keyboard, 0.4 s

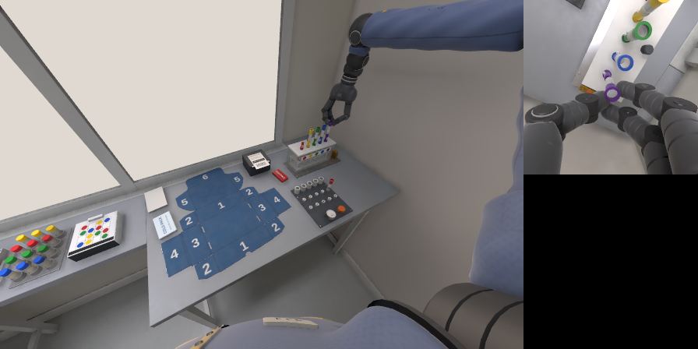R 347 424 797, -8 100 3, -78 -8 62, 0, tips 0 -12 175, 15 15 178, -15 -2 174. Base. Camera 667, 0 71 71, 100 0 0

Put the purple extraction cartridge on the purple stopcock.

> f8 s2 thumb 0 5 -2 index 0 -4 -3 middle 0 -5 -1
